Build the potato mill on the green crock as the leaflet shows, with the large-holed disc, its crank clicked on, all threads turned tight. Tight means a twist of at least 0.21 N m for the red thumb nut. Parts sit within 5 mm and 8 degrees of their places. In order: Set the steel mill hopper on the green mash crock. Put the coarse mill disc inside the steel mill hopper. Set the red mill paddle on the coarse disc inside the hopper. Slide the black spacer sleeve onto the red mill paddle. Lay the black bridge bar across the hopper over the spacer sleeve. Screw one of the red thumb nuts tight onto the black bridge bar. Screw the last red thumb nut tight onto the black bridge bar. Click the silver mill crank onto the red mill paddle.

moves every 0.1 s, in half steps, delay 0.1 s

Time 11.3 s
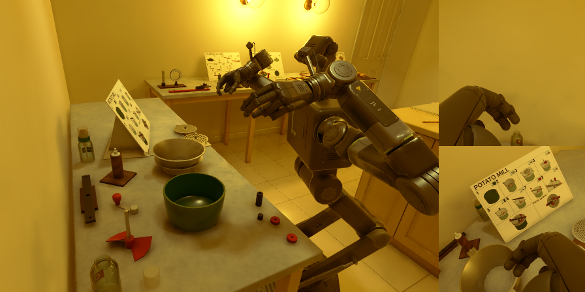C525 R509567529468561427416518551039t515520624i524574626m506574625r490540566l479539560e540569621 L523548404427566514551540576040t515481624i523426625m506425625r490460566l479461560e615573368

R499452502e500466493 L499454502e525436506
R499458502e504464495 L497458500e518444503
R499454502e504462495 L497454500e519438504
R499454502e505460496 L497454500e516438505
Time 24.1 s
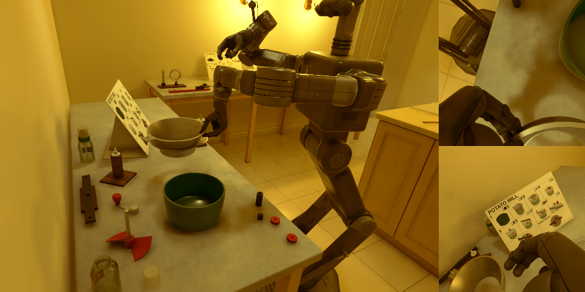C525 R508532530468560427416518551039t515520624i524574626m506574625r490540566l479539560e541539618 L492596481429570503430429505000t515461624i524448625m506447625r490458556l478458551e538535415

L547480390496442502500e543484432
L546492387496442502500e546490435
L545498393496446502500
L540502403496450502500
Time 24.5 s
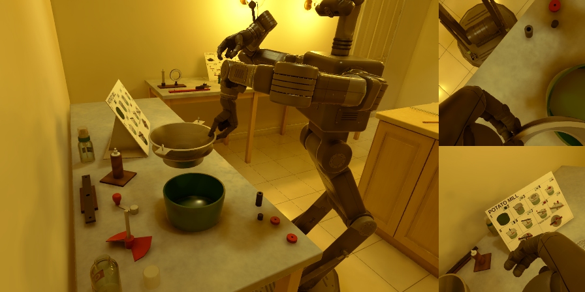C525 R508532529468561427416518551039t515520624i524574626m506574625r490540566l479539560e541539618 L500591459433569473434428480000t515461624i524448625m506447625r490458556l478458551e546532402

L533518425497458500500
L519540454496472502500
L509544482496486502500
L504524495
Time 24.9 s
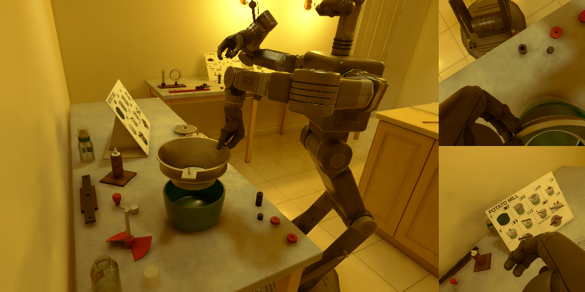C525 R509532529468561427416518551039t515520624i524574626m506574625r490540566l479539560e541539618 L507595443444569455442428463000t515461624i524448625m506447625r490458556l478458551e553534393

hold
L503496502
hold
L502498501t505460475m498521487r500499500l500500499
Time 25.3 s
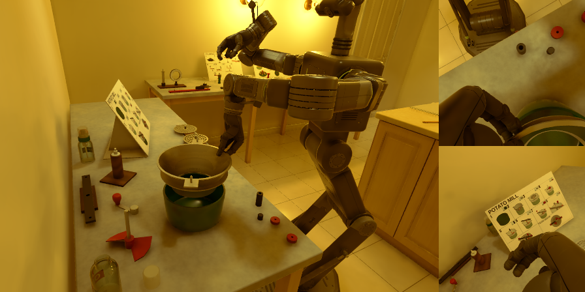C525 R508532529468561427416518551039t515520624i524574626m506574625r490540566l479539560e541539618 L507599442445569453442428462000t515461624i524448625m506447625r490458556l478458551e553536393

L502514501497500500500
L502532501
L503544502
L503544502
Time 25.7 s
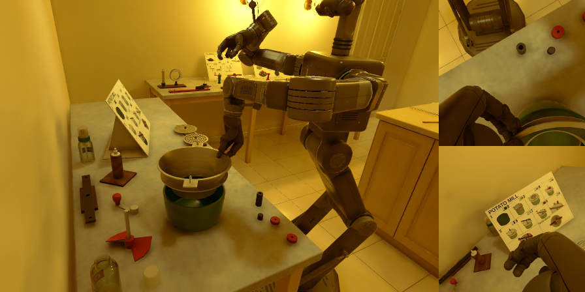C525 R508532529468561427416518551039t515520624i524574626m506574625r490540566l479539560e541539618 L507602443445569453442428462000t515461624i524448625m507447625r490457556l478458551e552537393

L503540502
L503536500498500503500
L503530500e495508504
L503524500
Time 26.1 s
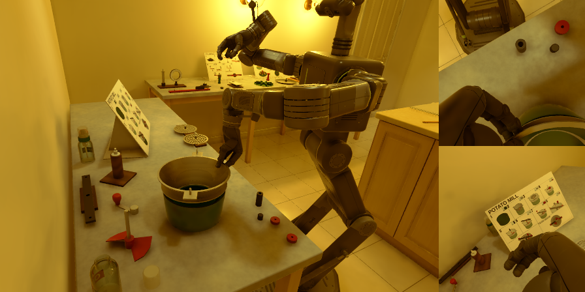C525 R508532529468561427416518551039t515520624i524574626m506574625r490540566l479539560e541539618 L507611443445569452442428463000t515461624i524448625m507447625r490457556l478458551e551542394

L502512501
hold
hold
hold
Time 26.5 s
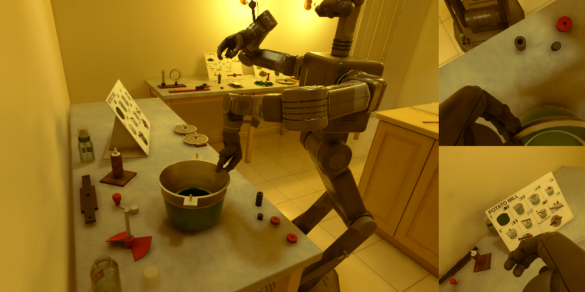C525 R508532529468561427416518551039t515520624i524574626m506574625r490540566l479539560e541540618 L507614443445568452442427463000t515461624i524448625m507447625r490457556l478458551e551543395

hold
R497502500502500497500e503492502
R490508500505502494500e500490500
R480514500510504490500e494484491
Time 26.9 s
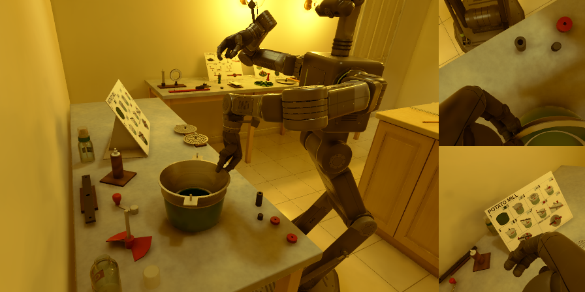C525 R508533529469562428416518551039t515520624i524574626m506574625r490540566l479539560e541539618 L507614443445568452442427463000t515461624i524448625m507447625r490457556l478458551e551543395

R471522498515504486500e491480488 L503498500
R463528502520506483500e489474484
R455532507524508478500e487468480
R449542515528510476500e490462480
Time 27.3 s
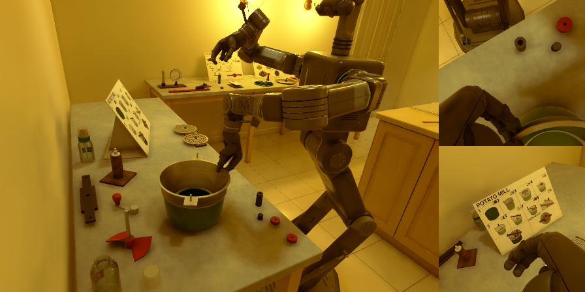C525 R502538530473572436420521556039t515520624i524574626m506574625r490540566l479539560e540535616 L507614443445568452442427463000t515461624i524449625m507448625r490457556l478458551e551542395

R445544524531514476500e492458481
R445544534534516475500e491458478
R444544545536518475500e492454474
R445538557535520476500e497452478
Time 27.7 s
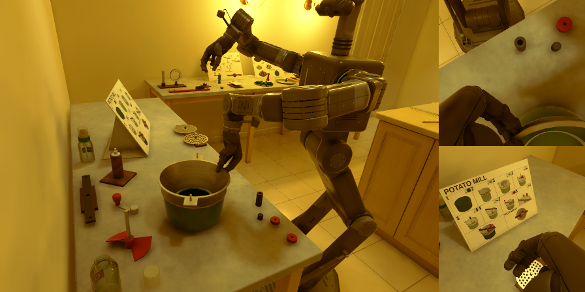C525 R491548536483587455430521568039t515520624i524574626m506574625r490540566l479539560e538528612 L507614443445568452442427463000t515461624i524449625m507448625r490457556l478458551e551542395

R447532568535524476500e498450476
R453522577534526481500e500454477
R459514582533526482500e503456480
R466504582528524486500e506456482
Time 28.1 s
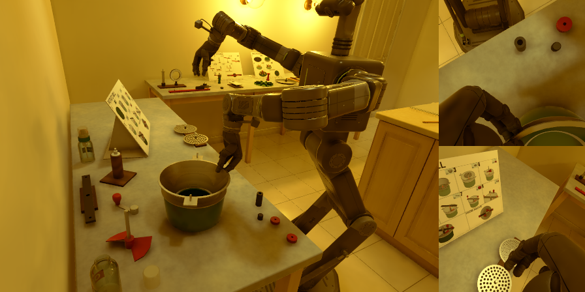C525 R480554550492597479444513582039t515520624i524574626m506574625r490540566l479539560e537519608 L507614443445568452442427463000t515461624i524449625m507448625r490457556l478458551e551542395

R473498580524524488500e508460483
R481492573522522491500e506466485
R487490560518518493500e505474486
R491488546514514495500e504480491
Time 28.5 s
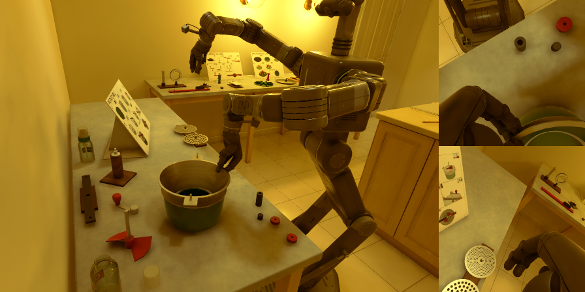C525 R475554566498600495458504591039t515520624i524574626m506574625r490540566l479539560e539511605 L507614443445568452442427463000t515461624i524449625m507447625r490457556l478458551e551542394

R497492528e502488494
R500496513503504500500e501492496
Re500498497
R503498500
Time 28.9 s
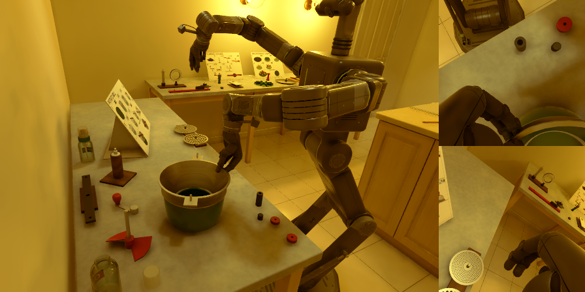C525 R474554571500600500463500593039t515520624i524574626m506574625r490540566l479539560e540508604 L507614443445568452442427463000t515461624i524449625m507448625r490457556l478458551e551542394

hold
hold
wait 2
R506496499
hold
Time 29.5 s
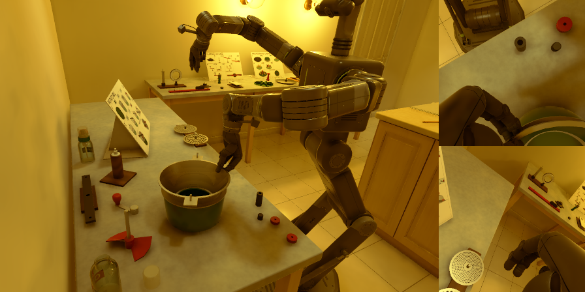C525 R474554571500600500463500593039t515520624i524574626m506574625r490540566l479539560e540508604 L507614443445568452442427463000t515461624i524449625m507448625r490457556l478458551e551542394

Lt504459474i495519490
hold
hold
R503530500500490500500t500505500i500495500m500495500e502504507 L501498498498500499500t502473487i497512495m498513493
